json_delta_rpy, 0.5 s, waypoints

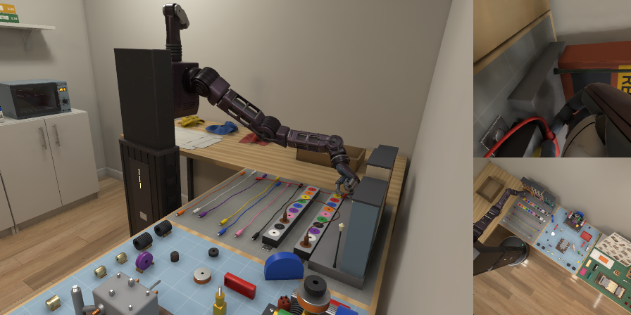R 137 -741 28, -64 2 -77, -3 -100 0, 3, tips 15 28 90, 16 48 91, 6 38 53, -8 35 48, -18 35 43. Base. Camera -793 -968 490, 75 56 -35, 61 -79 3

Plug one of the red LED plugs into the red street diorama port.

{"arm": {"position": {"x": 1.7, "y": 0.5, "z": 14.5}, "rotation": {"roll": 0.1, "pitch": 0.0, "yaw": 0.0}, "grip": 0.11, "thumb": {"thumb_x": 0.0, "thumb_y": -4.0, "thumb_z": 0.0}, "index": {"index_x": -0.1, "index_y": 4.2, "index_z": -0.1}, "middle": {"middle_x": 0.0, "middle_y": -0.4, "middle_z": -0.2}, "ring": {"ring_x": -0.1, "ring_y": -0.6, "ring_z": 0.7}, "little": {"little_x": 0.0, "little_y": -1.1, "little_z": 0.1}}, "base": {"forward": -0.2, "left": 0.1, "turn_left": 0.0}}
